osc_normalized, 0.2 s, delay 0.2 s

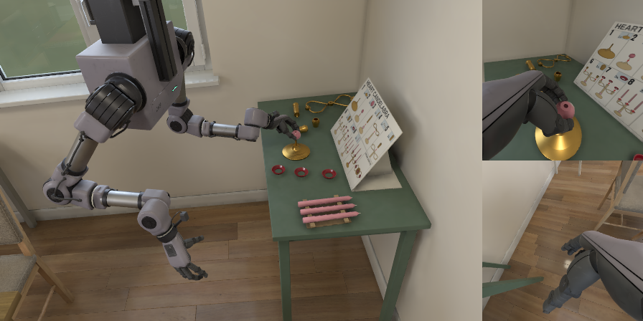R 242 -297 70, 36 55 -75, 26 -84 -48, 96, tips 15 -12 123, 26 105 124, 5 106 125, -16 106 122, -40 102 103. L 431 376 99, 68 -4 -73, -5 -100 1, 34, tips 15 -21 124, 23 -70 125, 5 -71 125, -12 -43 56, -28 -40 51. Base. Camera 661 -943 1033, -28 73 -62, 96 27 -10

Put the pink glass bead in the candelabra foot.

[0.000, 0.000, 0.000, 0.000, 0.000, 0.000, -1.00, 0.000, 0.000, 0.000, 0.000, 0.000, 0.000, 0.000, 0.000, 0.000, 0.000, 0.000, 0.000, 0.000, 0.000, 0.000, 0.001, 0.000, -0.033, 0.000, 0.000, 0.000, 0.60, 0.000, 0.000, 0.000, 0.000, 0.000, 0.000, 0.000, 0.000, 0.000, 0.000, 0.000, 0.000, 0.000, 0.000, 0.000, 0.000, 0.000, 0.000]
